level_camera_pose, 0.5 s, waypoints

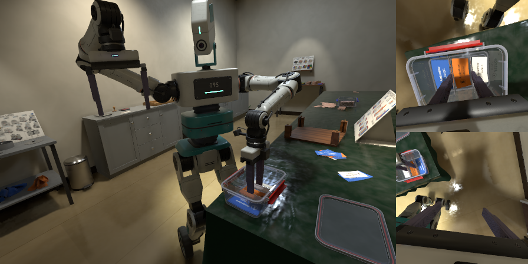R -236 87 576, 0 100 0, -93 0 -37, 128. L 186 420 607, 0 100 0, 70 0 72, 57. Base. Camera 464, -2 30 95, 100 8 0
R441522394500600500407500463128 L546605402500600500570500572057 B500500500

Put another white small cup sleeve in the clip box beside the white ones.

L547591402
